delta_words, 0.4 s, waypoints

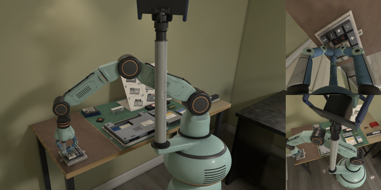R -350 731 980, 0 100 0, 93 0 -37, 0, tips 0 -7 133, 7 4 133, -7 4 133. Base. Camera 1617, 1 39 92, 100 -3 0

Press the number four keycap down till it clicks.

R down 14 tipaway 0t500514490i482490484m518490484
